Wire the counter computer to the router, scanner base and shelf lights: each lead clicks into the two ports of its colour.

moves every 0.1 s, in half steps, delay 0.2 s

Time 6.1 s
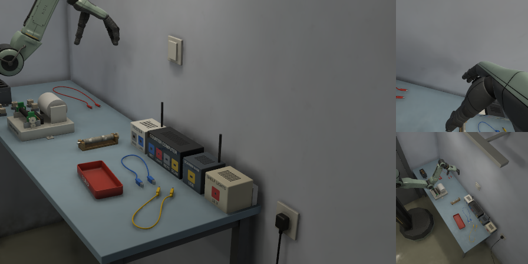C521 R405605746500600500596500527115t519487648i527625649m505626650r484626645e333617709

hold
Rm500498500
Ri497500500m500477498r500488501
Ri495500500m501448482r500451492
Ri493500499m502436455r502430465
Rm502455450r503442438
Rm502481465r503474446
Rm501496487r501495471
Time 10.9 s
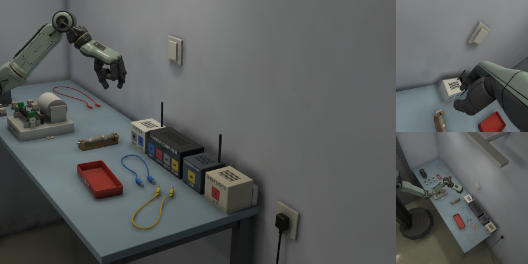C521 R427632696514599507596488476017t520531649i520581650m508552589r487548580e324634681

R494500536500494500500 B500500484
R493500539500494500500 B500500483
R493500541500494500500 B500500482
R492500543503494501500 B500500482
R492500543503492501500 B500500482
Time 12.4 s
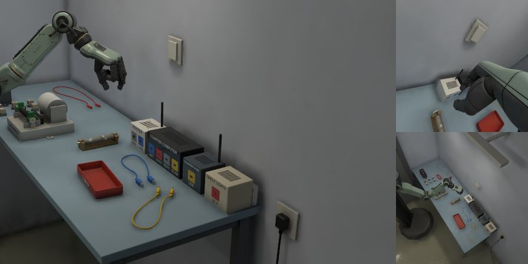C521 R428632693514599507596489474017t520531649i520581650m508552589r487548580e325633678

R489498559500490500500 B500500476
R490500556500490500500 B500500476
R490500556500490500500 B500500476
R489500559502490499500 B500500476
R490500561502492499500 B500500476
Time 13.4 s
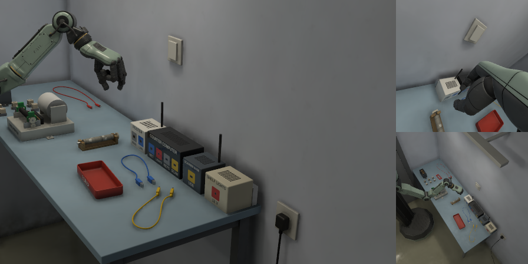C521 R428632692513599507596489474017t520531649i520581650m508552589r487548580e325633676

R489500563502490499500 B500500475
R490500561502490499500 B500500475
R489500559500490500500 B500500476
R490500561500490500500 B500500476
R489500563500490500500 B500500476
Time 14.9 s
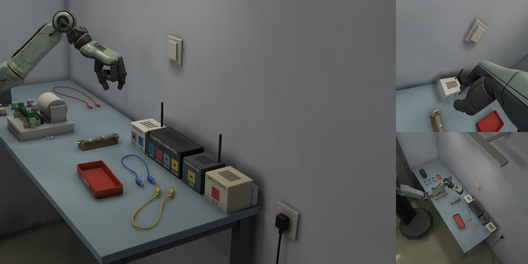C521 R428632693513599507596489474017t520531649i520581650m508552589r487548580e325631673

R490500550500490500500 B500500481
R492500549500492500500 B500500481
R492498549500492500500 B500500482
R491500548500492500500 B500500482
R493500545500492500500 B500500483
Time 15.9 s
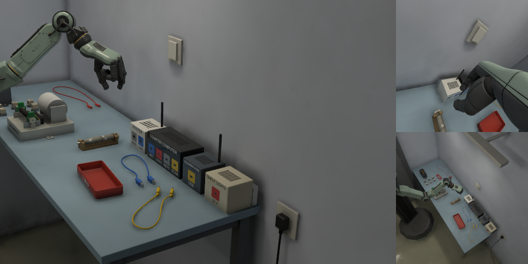C521 R428632695514599507596488475017t520531649i520581650m508552589r487548580e324630673

R493500534500494500500 B500500488
R492500532500494500500 B500500489
R494500532501494502500 B500500489
R495500529501494502500 B500500490
R496498525 B500500491
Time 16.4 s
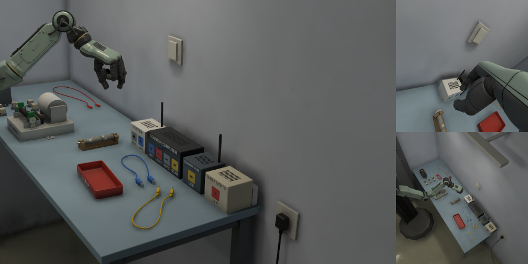C521 R427632696514599507596489476017t520531649i520581650m508552589r487548580e323630673

R496498525501496497500 B500500492
R495500523 B500500493
R495500521500496500500 B500500494
R496500518 B500500495
R497500516500498500500 B500500495
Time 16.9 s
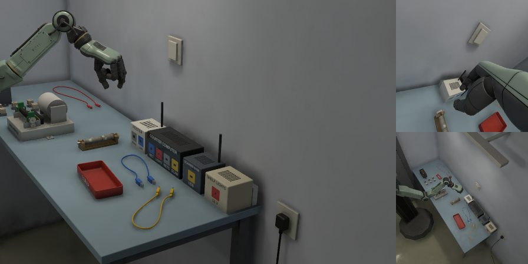C521 R427632697514599507596488476017t520531649i520581650m508552589r487548580e323629673

R498500513500498500500 B500500496
R497498510
R497498510500498500500 B500500499
R499500509
R499500509
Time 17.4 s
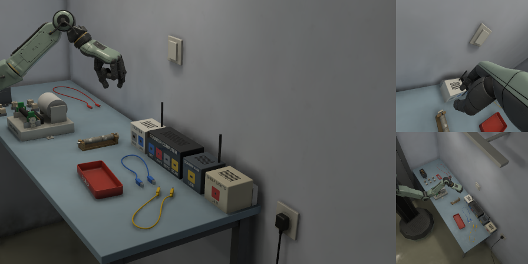C521 R427632698514599507597488477017t520531649i520581650m508552589r487548580e323629674

R496500508500498500500 B501500500
R494500508 B503500500
R494500506 B504500500
R493500505 B504500500
R492500507 B505500500
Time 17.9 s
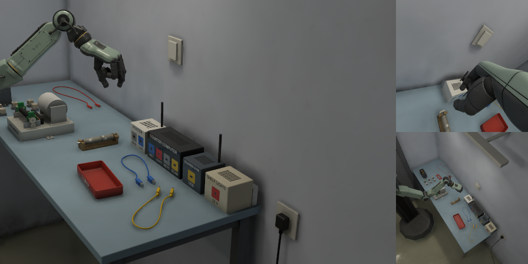C521 R427632700514599507597488478017t520531649i520581650m508552589r487548580e323629674

R491500510 B507500500
R491500510 B508500500
R488500508 B508500500
R487500511 B509500500
R484500514 B510500500
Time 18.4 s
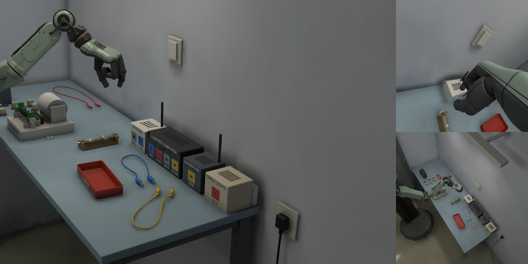C521 R427632700514599507597488478017t520531649i520581650m508552589r487548580e324630673

R484500514 B511500500
R484500514 B511500500
R482500515 B512500500
R481500517 B513500500
R481500519 B514500500
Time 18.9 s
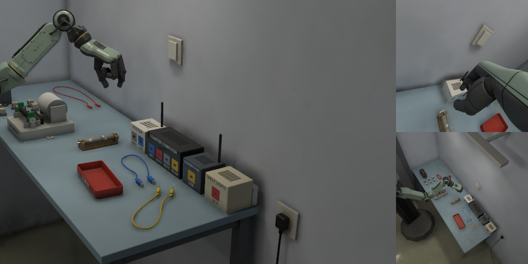C521 R427632700514599507597488478017t520531649i520581650m508552589r487548580e326631671

R481500517 B514500500
R479500518 B515500500
R478500521 B515500501
R478500521 B516500501
R476500521 B516500500
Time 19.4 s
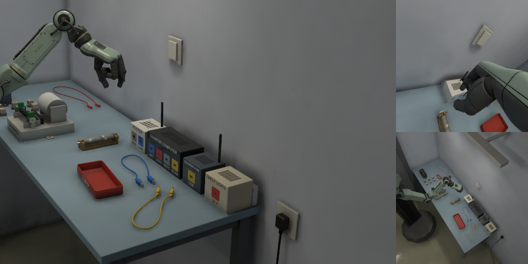C521 R427632700514599507597488478017t520531649i520581650m508552589r487548580e328633668

R476500521 B516500500
R476500521 B516500500
R476500523 B517500500
R476500523 B517500500
R476500521 B517500500
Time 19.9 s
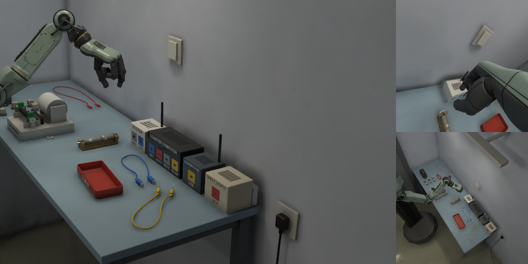C521 R427632700514599507597488478017t520531649i520581650m508552589r487548580e331634664

R476500521 B517500500
R476500523 B517500500
R478500521 B516500500
R476498521 B516500500
R476498521 B516500500
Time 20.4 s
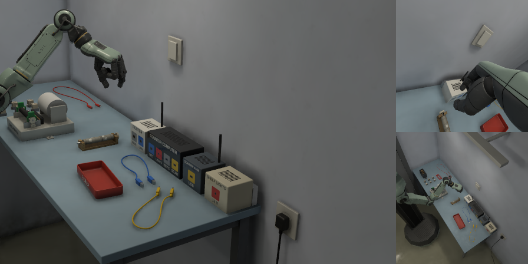C521 R427632700514599507597488478017t520531649i520581650m508552589r487548580e335635661

R478500521 B515500500
R480500520 B515500500
R479500518 B515500500
R479500518 B514500500
R481500517 B513500500
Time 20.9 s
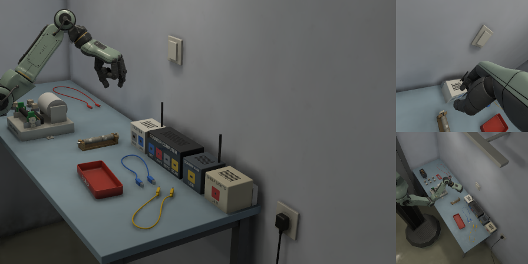C521 R427632700514599507597488478017t520531649i520581650m508552589r487548580e338636658

R481500517 B513500500
R483500517 B512500500
R484500514 B512500500
R484500514 B511500500
R486500514 B510500500
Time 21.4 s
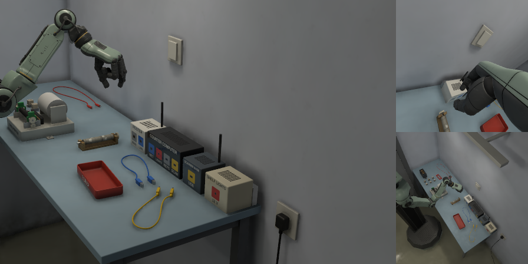C521 R427632700514599507597488478017t520531649i520581650m508552589r487548580e341636655

R487500511 B509500500
R487500511 B508500500
R491500510 B507500500
R492498507 B506500500
R492498507 B505500500
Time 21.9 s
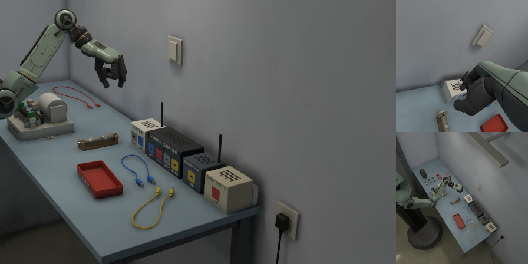C521 R427632700514599507597488478017t520531649i520581650m508552589r487548580e343636653

R494500506 B504500501
R495500504 B503500500
hold
R498500501
R496500501 B501500501
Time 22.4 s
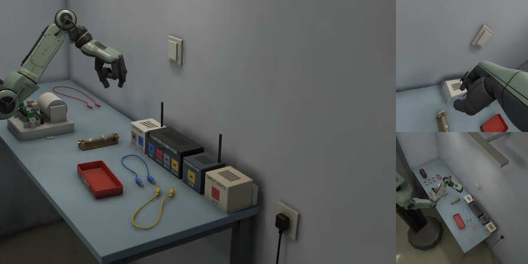C521 R427632699514599507597488478017t520531649i520581650m508552589r487548580e344636652

R495500504
R498500501 B500500502
R501500497500502500500 B499500503
R501498496 B500500504
R502498495 B500500505
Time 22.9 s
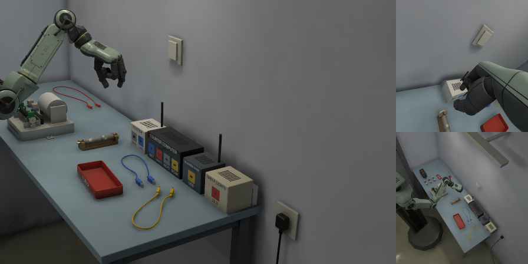C521 R427632700513599508597488478017t520531649i520581650m508552589r487548580e344636652

R506500492500502500500 B500500506
R505500490 B500500507
R505500490500502500500 B500500508
R507500489 B500500509
R508500487500504500500 B500500509
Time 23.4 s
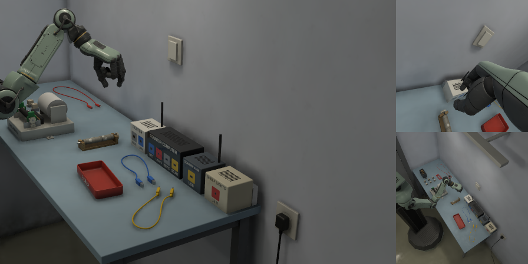C521 R426632701513599508597488479017t520531649i520581650m508552589r487548580e344636652

R509500482 B500500510
R510500481500504500500 B500500511
R510500481500504500500 B500500512
R510498480500504500500 B500500513
R511500477500504500500 B500500514
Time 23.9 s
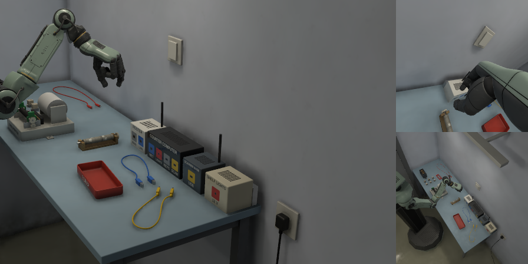C521 R426632702513599508597489479017t520531649i520581650m508552589r487548580e344637653

R513500476500506500500 B500500515
R515500476500506500500 B500500515
R516500473500506500500 B500500516
R517500471500506500500 B500500516
R515498469500506500500 B500500517
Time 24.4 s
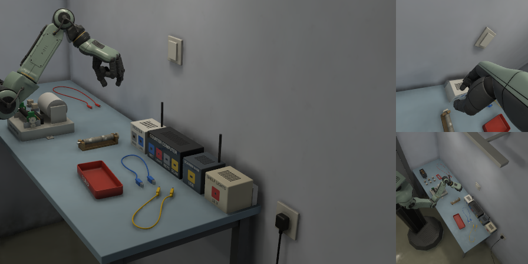C521 R425632703513599508597489480017t520531649i520581650m508552589r487548580e344637654

R516500469500506500500 B500500518
R518500468500508500500 B500500519
R518500468498508501500 B500500519
R520500465498508501500 B500500520
R519500464500508500500 B500500520
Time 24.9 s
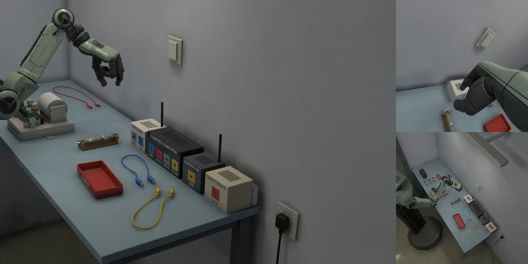C521 R424632704513599508597489480017t520531649i520581650m508552589r487548580e344638654

R521500463499508498500 B500500521
R521500463499508498500 B500500521
R522500460500508500500 B500500522
R522500460500508500500 B500500522
R524498460500508500500 B500500523
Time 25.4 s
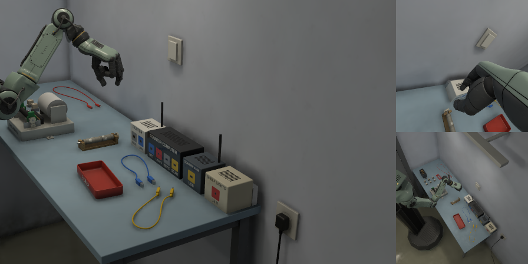C521 R424632705513599508598489481017t520531649i520581650m508552589r487548580e344638655

R523498458500508500500 B500500523
R523500458500510500500 B500500523
R523500458500510500500 B500500524
R525500457497508499500 B500500524
R525500457497508499500 B500500524
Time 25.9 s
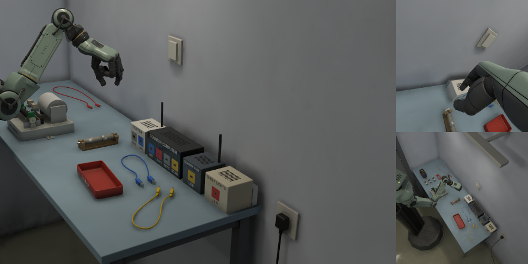C521 R424632705513599509598489481017t520531649i520581650m508552589r487548580e344639656

R524500455500510500500 B500500524
R526500455500510500500 B500500524
R526500455500510500500 B500500525
R524500455500510500500 B500500525
R526500455500510500500 B500500525
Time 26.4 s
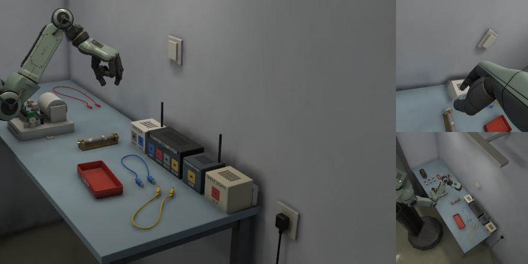C521 R423632706513599508598489482017t520531649i520581650m508552589r487548580e344639657

R526500455500510500500 B500500524
R526500453500510500500 B500500524
R526500453497510499500 B500500525
R526498455497510499500 B500500525
R527498456500510500500 B500500524
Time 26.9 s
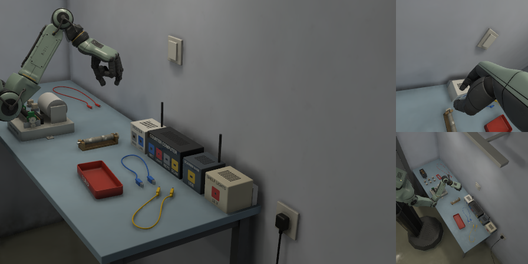C521 R423632706512599509598489482017t520531649i520581650m508552589r487548580e344640658

R526500455500510500500 B500500524
R526500455500510500500 B500500524
R526500455500510500500 B500500524
R524500455499510498500 B500500523
R524500455499510498500 B500500523
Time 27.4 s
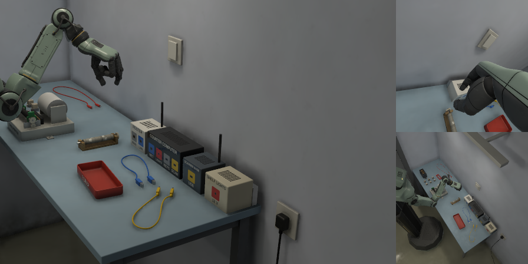C521 R423632706512599509598489482017t520531649i520581650m508552589r487548580e344640659

R524500455498510501500 B500500523
R525500457498510501500 B500500522
R526500459500510500500 B500500521
R524500460500508500500 B500500521
R522500460500508500500 B500500521
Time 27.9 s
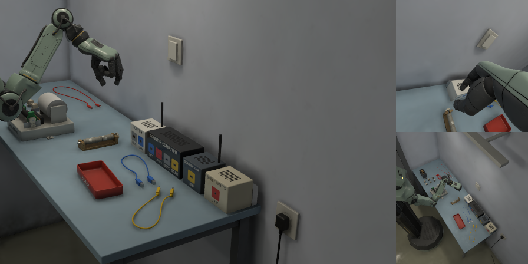C521 R423632706513599508598489482017t520531649i520581650m508552589r487548580e344641660

R522500460499508498500 B500500521
R522500460499508498500 B500500520
R521500463500508500500 B500500519
R521500463500508500500 B500500518
R521500463500508500500 B500500518
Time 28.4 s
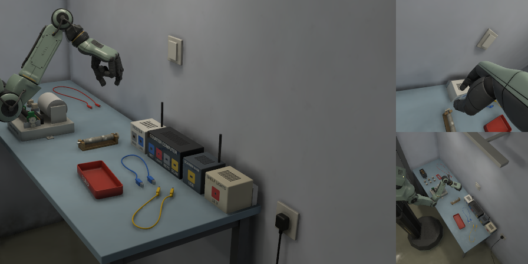C521 R424632705513599508598489482017t520531649i520581650m508552589r487548580e344642660

R520498465500508500500 B500500518
R520498467500508500500 B500500517
R518500468498508501500 B500500516
R518500468497506499500 B500500515
R517500471499506498500 B500500514
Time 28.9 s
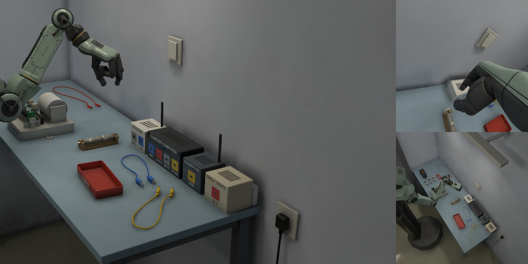C521 R424632705513599509598489481017t520531649i520581650m508552589r487548580e344642660

R517500471500506500500 B500500513
R516500473500506500500 B500500513
R515500476500506500500 B500500512
R513500476500506500500 B500500511
R512500479500504500500 B500500510
